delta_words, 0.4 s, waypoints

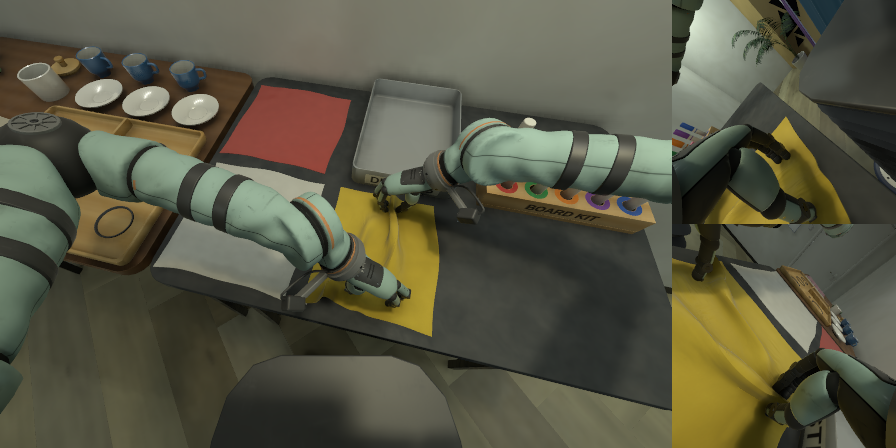R 111 455 285, -2 100 4, -97 -2 26, 13, tips 12 27 104, 18 51 105, 4 53 105. L 62 455 112, 4 100 2, -97 3 26, 55, tips 12 -2 104, 17 -67 106, 3 -73 105. Base. Head 0 49. Camera 468, 0 88 48, 100 0 0

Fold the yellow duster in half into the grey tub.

R down 3 tipaway 0 close 2t501501500i500500500m500500500 L right 1 down 3 tipright 1 close 19t501484499i500504499m500504500 B500500500 E500500
